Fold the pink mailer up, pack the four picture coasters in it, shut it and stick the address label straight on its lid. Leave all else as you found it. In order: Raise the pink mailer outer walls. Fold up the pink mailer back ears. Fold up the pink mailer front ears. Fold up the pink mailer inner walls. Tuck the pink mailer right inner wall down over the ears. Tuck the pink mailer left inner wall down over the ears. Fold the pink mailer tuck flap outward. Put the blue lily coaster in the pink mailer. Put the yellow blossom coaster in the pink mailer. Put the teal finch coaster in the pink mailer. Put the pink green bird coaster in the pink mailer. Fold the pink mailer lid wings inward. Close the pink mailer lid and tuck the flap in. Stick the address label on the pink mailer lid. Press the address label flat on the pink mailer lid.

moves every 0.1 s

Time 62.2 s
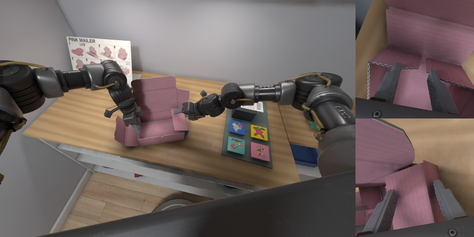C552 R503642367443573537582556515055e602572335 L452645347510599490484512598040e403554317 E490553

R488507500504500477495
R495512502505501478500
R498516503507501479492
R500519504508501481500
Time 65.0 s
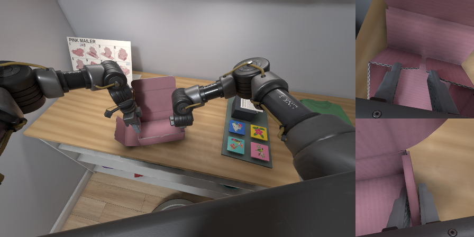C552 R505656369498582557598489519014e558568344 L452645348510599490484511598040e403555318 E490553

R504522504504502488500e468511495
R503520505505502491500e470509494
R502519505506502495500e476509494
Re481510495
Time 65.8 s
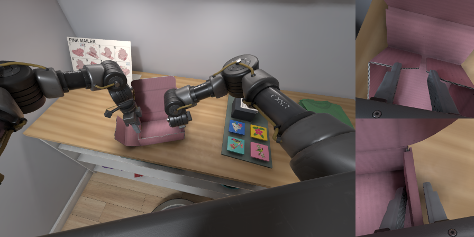C552 R506657368507584554595478521026e550566344 L452645347510599490484511598040e403555318 E490553

R497506505506503510500 L498476498502503501522e494471498
R498505505506503509500e509503501 L493459494513514503500e480457491
L486453487524527504523e464456481
L474462488530538503500e450467471
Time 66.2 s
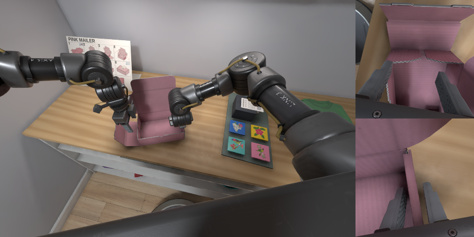C552 R505656368500583556597487519026e554564344 L448629343506599511509489599065e395540313 E490553

L464476496529543502493
L458490503526544502500
L457496507522542502489
L457501508521540502500
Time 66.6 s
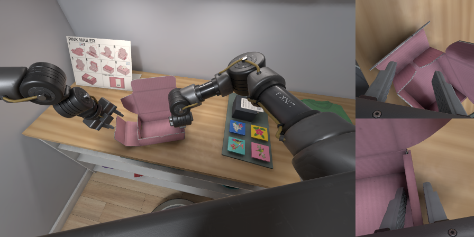C552 R505656368500583556597486519026e554564344 L432624343519591538562459567054e370539295 E490553

L458503512522538501500
L460510515523533499500e455531438
Re498509498 L464517517521526496500e469531448
L469530515518517493500e481533462
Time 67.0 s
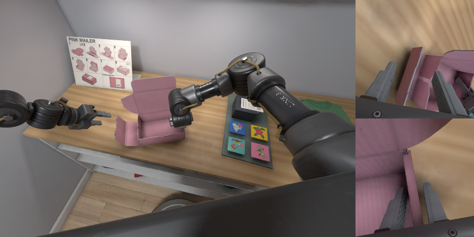C552 R505656368500583556597486519026e554565344 L417628349540576551580444522054e352551272 E490553

L477543511513507489497
L489549507508502489497
L503546505504500491500
L511533504502500494500
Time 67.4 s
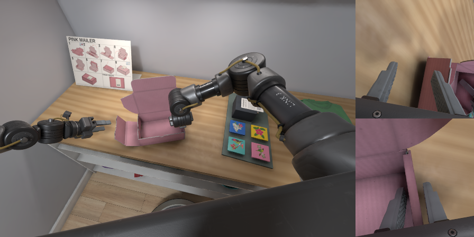C552 R505656368500583556597486519026e555565344 L414646351551565557572432513051e351565266 E490553

L509517502
L504506501
hold
hold
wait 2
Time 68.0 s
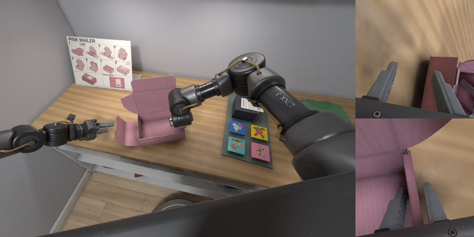C552 R505656368500583556597486519026e554565344 L415648351552564557571431513051e352569267 E490553

L500502502
L500502503
hold
hold
hold
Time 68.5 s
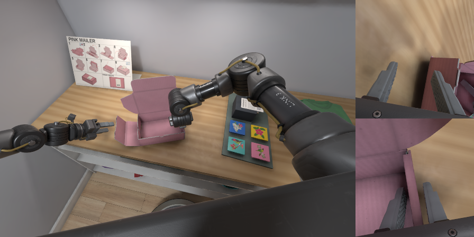C552 R505656368500583556597486519026e554565344 L415648351552564557571431513051e352569267 E490553

L513501505500500500504
L528500507500500500509
L540498509
L543497509499500500504e515503525
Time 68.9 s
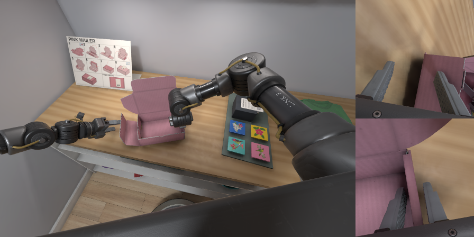C552 R505656368500583556597486519026e554565344 L427648354552564557571431513064e355570272 E490553

L544496509e517502527
L544494509e518502527
L543491509499500504500e520497530
L542489508498501509496e525490536
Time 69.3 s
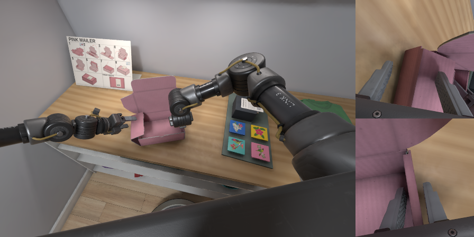C552 R505656368501583556597486519026e555565344 L444644357550566557573433513064e362571284 E490553

L536492508497501515500e530482541
L527498506496500519490e537478544
L517503505496500521500
L510507503496500522496
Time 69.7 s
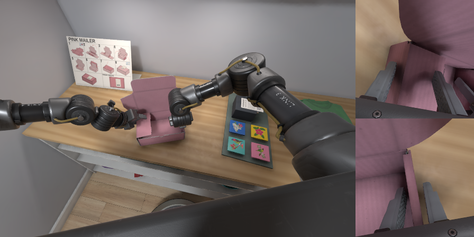C552 R505656368500583556597486519026e554565344 L454643359531579553588455515051e376563300 E490553

L504511503497499523500
L501516503499499523492
L499519503501499520500
L499519502501499516487
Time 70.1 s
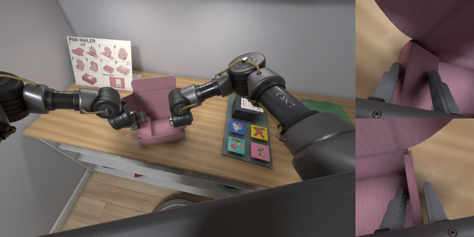C552 R505656368500583556597487519026e554565344 L454647359505584554597484517038e394558313 E490553

L496518502502499513500
R501509503 L497516501502500510490
L495514500501500508487
L495511500500500507490
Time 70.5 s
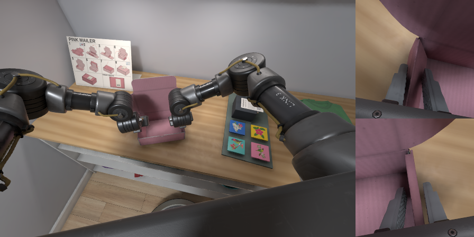C552 R505656368500583556597486519026e554565344 L452651359492582557598498517021e404560317 E490553

L494512500499500506490
L494512500498500505490
L495511500498499503491
L497510500498499501493
